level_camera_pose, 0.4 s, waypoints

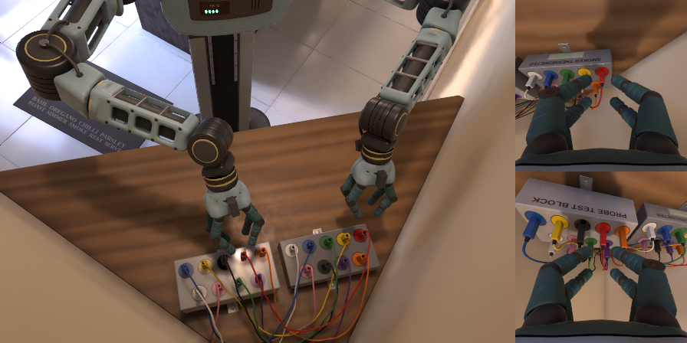R -2 742 192, 23 80 -56, 92 2 40, 26, tips 19 -21 131, 19 21 131, -19 21 131, -19 -21 131. L 278 775 277, 6 88 -47, 99 0 12, 25, tips 19 21 131, 19 -20 131, -19 -22 131, -19 22 131. Base. Camera 906, 5 91 42, 100 -5 0
R500685298523580444592502540026t500500500i500500500m500500500r500500500 L569694319506588453599500512025t500500500i500500500m500500500r500500500 B500500500

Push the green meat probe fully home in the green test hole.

R497680286521593469580502560026 L568683331501588453600500501025 B501500500
